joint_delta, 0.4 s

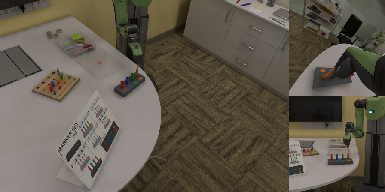R joints 5 -5 120 -89 -8, 481 -125 169, 0 0 -100, 99 12 0, 0, tips 15 35 125, 16 57 126, 7 44 65, -10 42 58. Torso joints 764. Base. Camera 1827 -589 1247, -66 27 -70, 30 95 8

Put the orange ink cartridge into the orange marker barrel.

R473502455572503499t501508498i501492497m500500500r500500500 B500500500
